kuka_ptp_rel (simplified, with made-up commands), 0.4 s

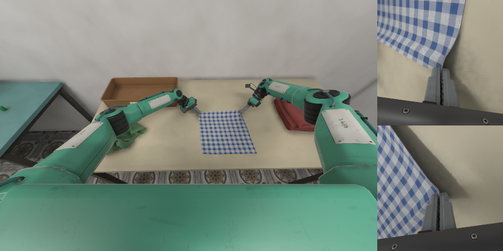R joints 77 32 -116 35 -40 77 116, 704 -372 831, -19 46 -87, 77 -48 -42, 2. L joints 62 10 -81 50 109 -51 -161, 704 -66 825, -1 -71 -71, 1 71 -71, 2. Torso joints 706. Base. Head 0 55. Camera 129 -2 1485, 57 0 -82, 0 -100 0

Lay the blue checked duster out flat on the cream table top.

R: PTP_REL {A1 -0.04, A2 -0.04, A3 0.03, A4 -0.11, A5 0.03, A6 0.11, A7 -0.07}
R: GRIP(0.0)
L: PTP_REL {A1 0.04, A2 -0.03, A3 0.01, A4 -0.06, A5 0.01, A6 -0.07, A7 0.01}
L: GRIP(4.8)
